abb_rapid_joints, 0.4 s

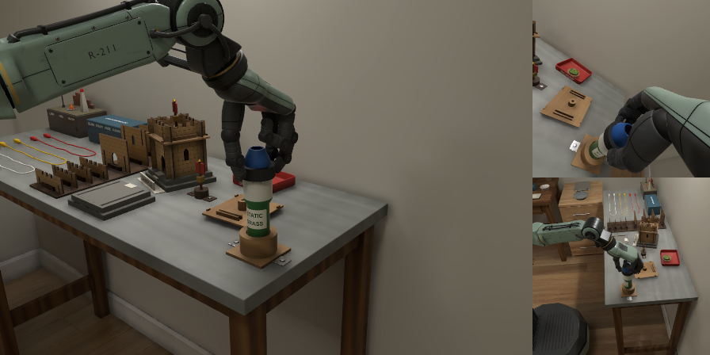R joints 19 6 98 6 -68 -9, 601 -139 159, 0 0 -100, 98 -17 0, 48, tips 19 22 148, 31 89 150, 8 89 149, -13 51 68. Torso joints 827. Base. Camera 34 -608 405, 74 58 -34, 62 -79 -1
MoveAbsJ [19.0,6.0,98.2,6.0,-67.5,-9.4], vmax, fine, tool0;
g_MoveTo 47.8;
Set_thumb [19.1,21.9,148.4];
Set_index [31.1,88.6,149.7];
Set_middle [7.7,89.0,149.4];
Set_ring [-13.3,50.9,67.7];
Set_torso [826.8];
Set_base [0.0,0.0,0.0];

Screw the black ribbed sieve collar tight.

MoveAbsJ [11.2,5.9,97.5,-16.0,-70.1,26.4], vmax, fine, tool0;
g_MoveTo 33.2;
Set_thumb [22.1,52.4,140.5];
Set_index [28.9,73.2,146.0];
Set_middle [8.1,73.6,144.9];
Set_ring [-13.3,50.9,67.6];
Set_base [-0.1,0.0,0.0];
